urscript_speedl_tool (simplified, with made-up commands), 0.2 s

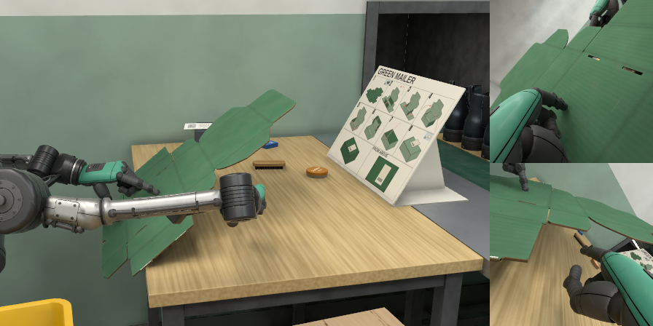R -3 423 971, 18 88 44, -12 -42 90, 0, tips 33 78 94, 25 134 107, 6 40 64, -10 38 59, -22 38 55. L -243 450 1171, 62 78 12, -78 59 19, 73, tips 14 13 123, 15 -106 123, 6 -43 74, -10 -40 66, -22 -39 60. Base. Camera 1211, 0 29 96, 100 0 0

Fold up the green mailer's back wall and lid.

right: speedl(in_tool([-0.003, 0.150, 0.071, -0.12, 0.02, -0.28]), a=5)
right: rq_move(255)
right: set_thumb([0.000, 0.000, 0.000])
right: set_index([0.000, 0.000, 0.000])
right: set_middle([0.000, 0.000, 0.000])
right: set_ring([0.000, 0.000, 0.000])
right: set_little([0.000, 0.000, 0.000])
left: speedl(in_tool([-0.001, -0.002, 0.003, 0.00, 0.00, 0.00]), a=5)
left: rq_move(102)
left: set_thumb([0.002, -0.008, 0.001])
left: set_index([0.001, 0.015, 0.005])
left: set_middle([0.000, 0.000, 0.000])
left: set_ring([0.000, 0.000, 0.000])
left: set_little([0.000, 0.000, 0.000])
set_base([0.000, 0.000, 0.00])
